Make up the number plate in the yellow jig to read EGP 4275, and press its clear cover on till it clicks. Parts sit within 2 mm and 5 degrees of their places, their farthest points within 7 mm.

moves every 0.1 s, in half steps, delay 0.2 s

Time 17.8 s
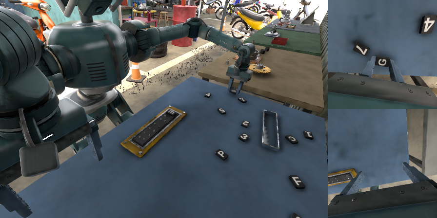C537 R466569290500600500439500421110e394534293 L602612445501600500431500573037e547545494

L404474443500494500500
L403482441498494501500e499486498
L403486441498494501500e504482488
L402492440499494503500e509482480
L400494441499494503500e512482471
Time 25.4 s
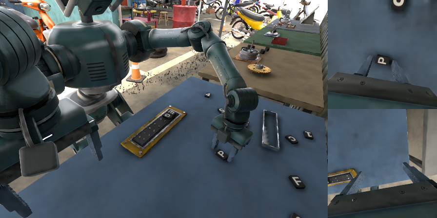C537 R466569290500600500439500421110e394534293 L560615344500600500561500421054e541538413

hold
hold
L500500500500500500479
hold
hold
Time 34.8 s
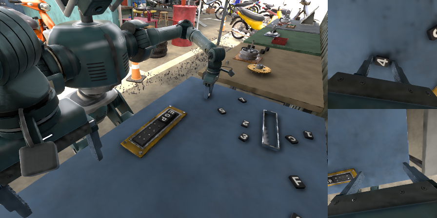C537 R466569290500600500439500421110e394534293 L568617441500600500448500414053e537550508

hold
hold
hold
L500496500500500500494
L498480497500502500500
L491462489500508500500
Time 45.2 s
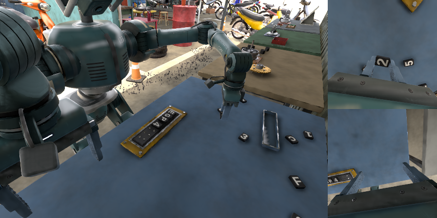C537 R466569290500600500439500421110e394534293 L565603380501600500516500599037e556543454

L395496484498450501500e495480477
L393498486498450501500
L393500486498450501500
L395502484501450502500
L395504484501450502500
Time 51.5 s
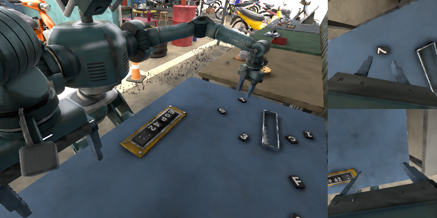C537 R466569290500600500439500421110e394534293 L609606430500600501535500406053e553542478

hold
hold
hold
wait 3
L499510503500498500500
L498520504
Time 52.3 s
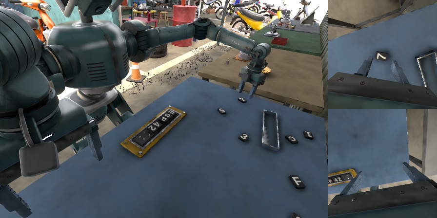C537 R466569290500600500439500421110e394534293 L611609430500600501539500408053e554543477

L498530504500498500500
L499532503498498501500
L501528502
L500522500
hold
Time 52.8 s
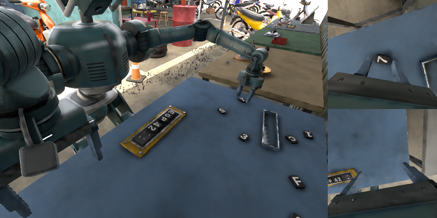C537 R466569290500600500439500421110e394534293 L611615431500600500541500409053e554545477

L500504500
hold
hold
L500500500500500500479
hold
hold
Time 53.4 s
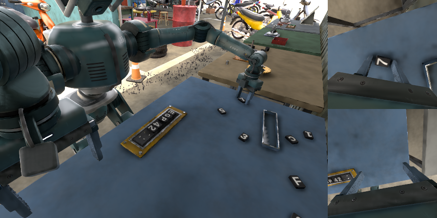C537 R466569290500600500439500421110e394534293 L611617431500600500541500409053e554546477

hold
L499496498
L495480496500504500500
L485462491500510500494
R500500500 L452452474500530500500
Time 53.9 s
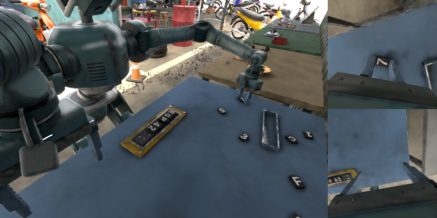C537 R466569290500600500439500421110e394534293 L611616431499600500541500409038e554546477

L421452456500552500500e487470525
L403460446500564500500
L398472442500566500500
L397482443501566502500
L397484443499566503500
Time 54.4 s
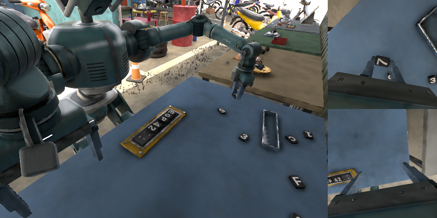C537 R466569290500600500439500421110e394534293 L594606421500600500504500400037e552540482

L397486440499566503500
L398490442499566503500e505486475
L397494443501566502500e507484467
L397496443498566501500e507484460
L397498440498566501500e508484450
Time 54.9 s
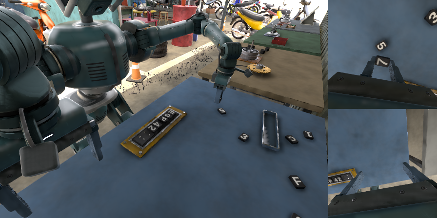C537 R466569290500600500439500421110e394534293 L567602407500600501446501416037e552537480

L398498442499566503500e508484442
L398498442499566503500e506482432
L398500442498566501500e503484424
L397502443498566501500e501490416
L397504443498566501500
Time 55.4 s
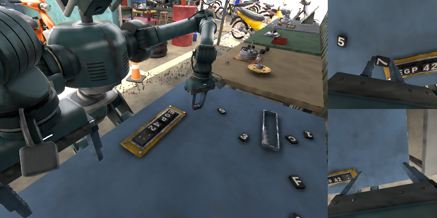C537 R466569290500600500439500421110e394534293 L540602391500600501408500461037e554533465

L397506443500566500500
L397508443500564500500
L398510442499564503500
L399512444499564503500
L406518446498560501500
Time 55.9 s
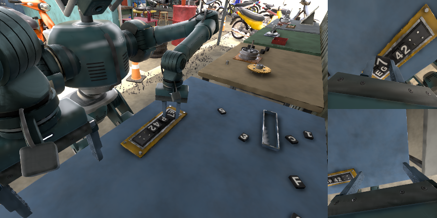C537 R466569290500600500439500421110e394534293 L513603376501600501402501520037e552531441

L419524455498552501500e463512417
L448526471498534501500
L478526488498514501500
L495518496498504501500
hold
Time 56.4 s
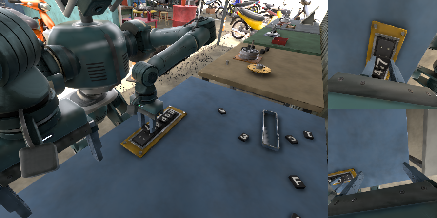C537 R466569290500600500439500421110e394534293 L494609366501600500420500560037e544534418

hold
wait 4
L502502499
L502504499500498500500
L502510499
L502514499
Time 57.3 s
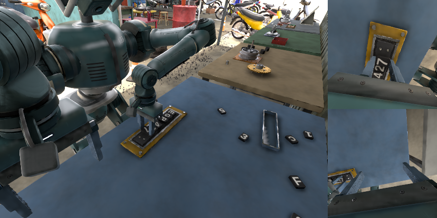C537 R466569290500600500439500421110e394534293 L494611365500600500420500560037e544536417

L500514500
L500512500
hold
hold
hold
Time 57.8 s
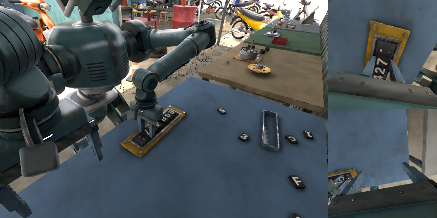C537 R466569290500600500439500421110e394534293 L494614365500600500420500559037e544537417

L500502500500500500516
hold
hold
hold
hold
hold
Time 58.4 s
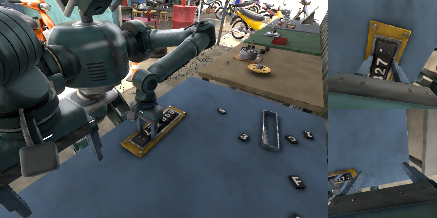C537 R466569290500600500439500421110e394534293 L494614365500600500420500559053e544538417

L501488502
L504468502
L524454511500506500500
L558450527500514500500
L585456540500520500500
L599468546502522499500
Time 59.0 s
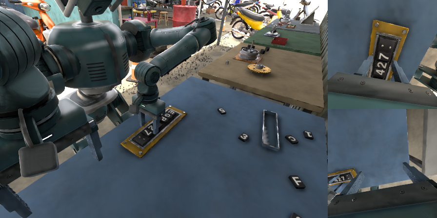C537 R466569290500600500439500421110e394534293 L497607367500600500421500562053e545535419

L601480549502522499500
L602488551502522499500
L604492550500524500500e517508593
L604496550500524500500e510510586
L604498550502524499500e506512579
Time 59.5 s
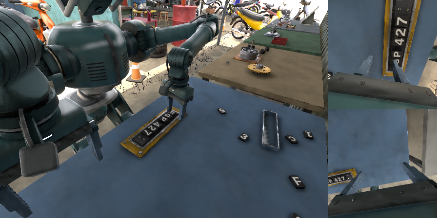C537 R466569290500600500439500421110e394534293 L523600379500600500435500576053e554535444

L602502551502524499500e503516574
L602504551502524499500
L602508551502524499500
L601510549502524499500
L601514549500524500500
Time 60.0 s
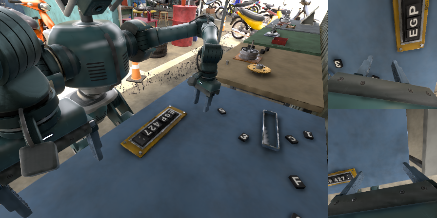C537 R466569290500600500439500421110e394534293 L549600392500600500453500588053e555538465

L597518547500522500500
L590524544502520499500
L569530534502516499500
L538530518499510498500
L514524507e499502503
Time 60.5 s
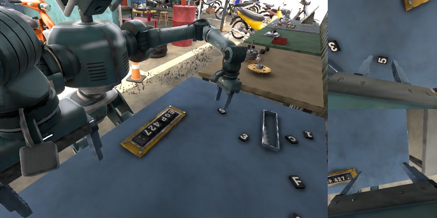C537 R466569290500600500439500421110e394534293 L574605405499600501471499596053e554544476

hold
hold
hold
hold
hold
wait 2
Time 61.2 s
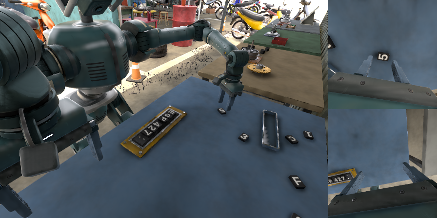C537 R466569290500600500439500421110e394534293 L577609406500600500474500596053e554545477

L498510501
L499520503500498500500
L499530503501496502500
L498532501500496500500
L498530501
L498522501
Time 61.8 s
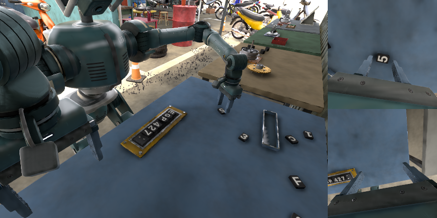C537 R466569290500600500439500421110e394534293 L577613406500600500472499596053e554546477

L500510500
L500504500
hold
hold
L500500500500500500479
hold
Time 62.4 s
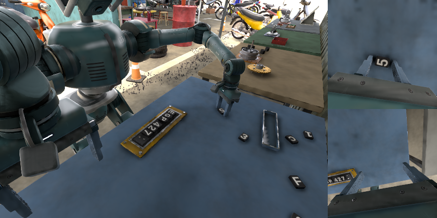C537 R466569290500600500439500421110e394534293 L577617407500600500471500596053e554548476

hold
hold
L500496500
L496480498
L488462493500498500494
